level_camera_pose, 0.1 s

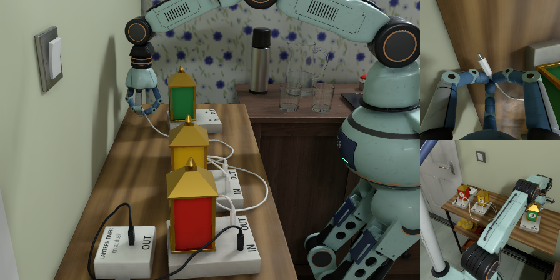R -199 461 1239, -3 100 0, 82 3 -57, 3, tips 0 -10 132, 12 6 132, -4 2 133. Base. Camera 493, 0 40 92, 100 -1 0
R450615560497600500582503443003t500500500i500500500m500500500 B500500500

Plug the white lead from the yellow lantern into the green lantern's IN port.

R450612552496600500574503433001t500502499i497499498m503498498
